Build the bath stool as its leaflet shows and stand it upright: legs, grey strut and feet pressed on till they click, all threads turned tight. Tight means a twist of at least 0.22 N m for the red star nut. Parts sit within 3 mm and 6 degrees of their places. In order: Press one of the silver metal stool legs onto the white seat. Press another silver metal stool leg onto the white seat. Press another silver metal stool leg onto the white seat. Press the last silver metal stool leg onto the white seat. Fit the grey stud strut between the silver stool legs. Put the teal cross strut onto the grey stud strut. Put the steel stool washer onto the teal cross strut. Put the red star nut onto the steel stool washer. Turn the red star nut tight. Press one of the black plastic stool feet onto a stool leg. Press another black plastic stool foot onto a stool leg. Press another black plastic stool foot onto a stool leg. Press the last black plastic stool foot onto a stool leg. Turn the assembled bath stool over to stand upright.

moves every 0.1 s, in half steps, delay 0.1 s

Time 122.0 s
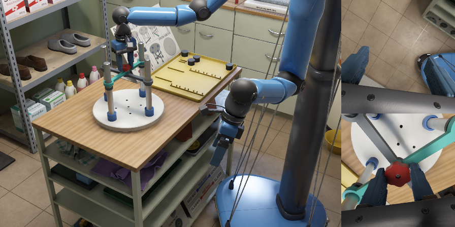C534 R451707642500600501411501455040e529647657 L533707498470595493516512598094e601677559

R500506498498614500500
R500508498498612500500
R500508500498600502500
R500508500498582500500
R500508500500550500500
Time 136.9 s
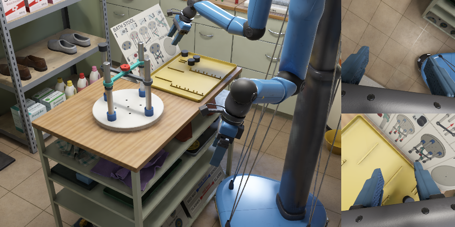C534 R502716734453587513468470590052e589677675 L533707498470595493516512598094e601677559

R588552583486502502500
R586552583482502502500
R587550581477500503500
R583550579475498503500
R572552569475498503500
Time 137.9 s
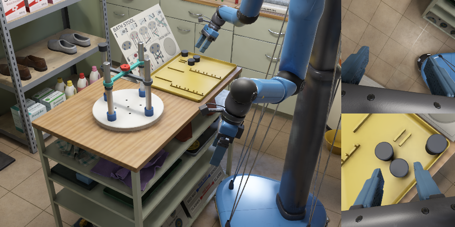C534 R537746767448583482467500594052e587670704 L533707498470595493516512598094e601677559

hold
hold
R494512497
R488526497
R486532496
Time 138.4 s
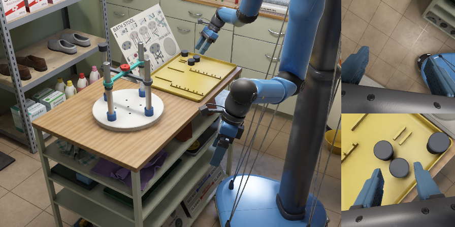C534 R536748767448584482467500594052e586669705 L533707498470595493516512598094e601677559

R486534496
R489532495500502500500
R490528497
R494520497
R496512500500500500460
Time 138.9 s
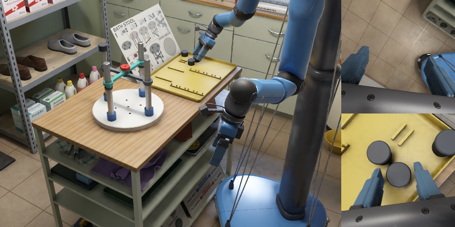C534 R533756766448584482468500595052e584667710 L533707498470595493516512598094e601677559

R498506498500500500460
R500500500500500500460
hold
hold
R500500500500500500460
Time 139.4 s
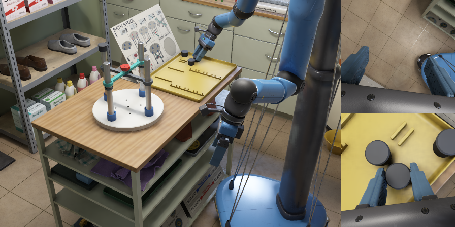C534 R533757766448584482468500595040e583666711 L533707498470595493516512598094e601677559

R498496498
R495472491500500498500
R493446479500500496500
R487432458502498496500
R481426441503498494500
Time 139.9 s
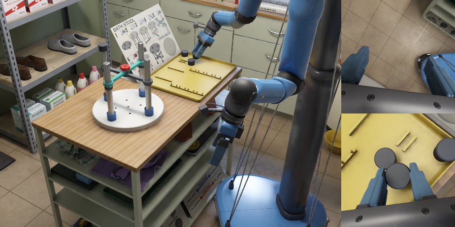C534 R531750763450585483468500595040e584670704 L533707498470595493516512598094e601677559

R471426424501498492500
R463428407499496492500
R456432396499496492500
R455436394501498494500
R453442389499496494500
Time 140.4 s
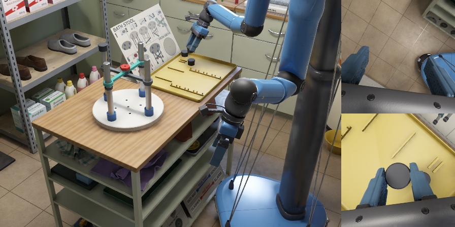C534 R522730739457589484466500594040e588676682 L533707498470595493516512598094e601677559

R451446387499496494500
R449450387499496496500
R447452387499496496500
R445452386
R443454386498496498500
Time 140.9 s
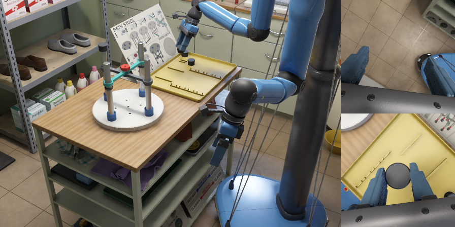C534 R508716709463591483463502593040e593677672 L533707498470595493516512598094e601677559

R441456386496496498500
R439454388496496500500
R439454390498494502500
R437454389498494502500
R433456389496496501500
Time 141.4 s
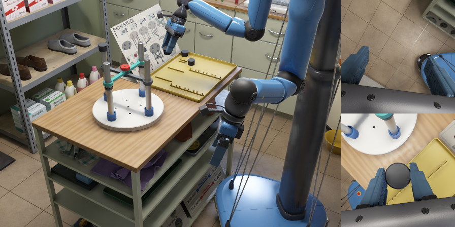C534 R492704678464591481459503591040e588677672 L533707498470595493516512598094e601677559

R431456391498494504500
R426454394497494506500
R422454396497494506500
R420454399497492506500
R415454403497492508500
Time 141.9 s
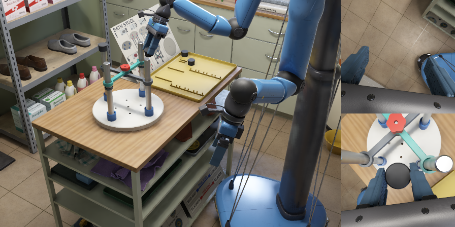C534 R472692649462590478455503589040e569673669 L533707498470595493516512598094e601677559

R409456408495492509500
R404458412497492510500
R403464418497490510500
R404470426497490510500
R417484441497492510500
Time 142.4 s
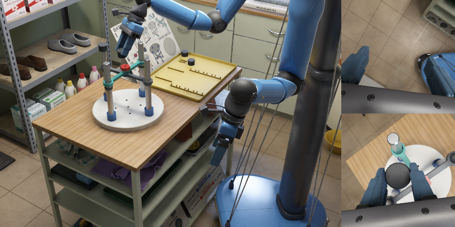C534 R447681625457586472447501585040e546662659 L533707498470595493516512598094e601677559

R435502458497494508500
R461508475
R485502492
R498498500500500502500
hold
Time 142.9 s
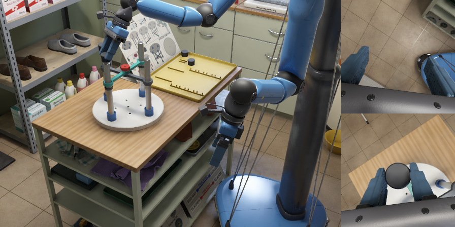C534 R435681617455584469444500583040e536653655 L533707498470595493516512598094e601677559

hold
R500504500
R498508500
R498512500
R500514502500500502500
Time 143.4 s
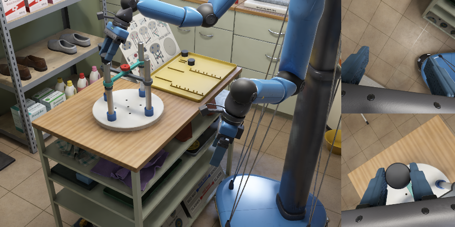C534 R434682617455584469444500583040e536653655 L533707498470595493516512598094e601677559

R502518502
R502520500
R500524500
R500526500
R500524500
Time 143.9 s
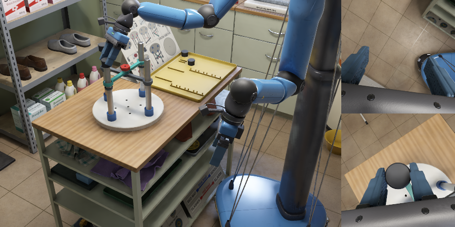C534 R434688617454583469444500583040e537654655 L533707498470595493516512598094e601677559

R502524500
R502530500
R502534500
R502534500
R502536500
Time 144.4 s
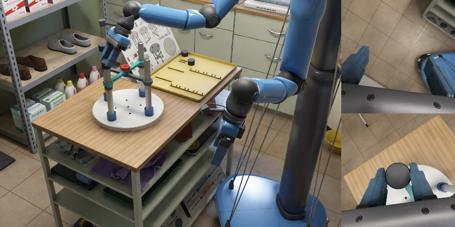C534 R434689617452582468444499583040e538655655 L534707498470595493516512598094e601677559

hold
hold
R502516500
R502500500503500492513
R502496500
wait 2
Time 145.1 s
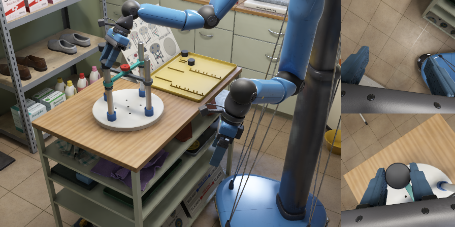C534 R434689617454583470444499583040e538655655 L533708498470595493516512598094e601677559

hold
hold
R500494502
R509476507
R522456517502502500500
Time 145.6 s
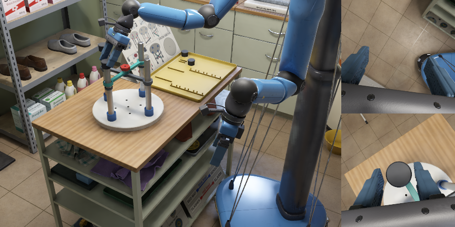C534 R435688617454584469444500583053e537655655 L534707498470595493516512598094e601677559

R542454533504506500500
R560464550506510501500
R574480572508516501500
R580498588508522501500
R581508599508524501500
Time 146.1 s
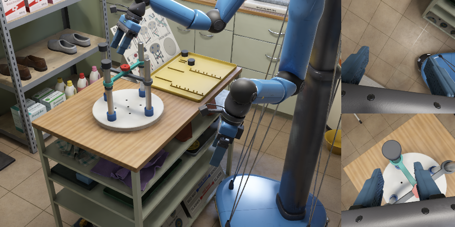C534 R447678628451584477451496587053e547662659 L533707498470595493516512598094e601677559

R575512608510524499500
R569514613508526501500
R564516617508526501500
R562518618506528501500
R558520620506528503500
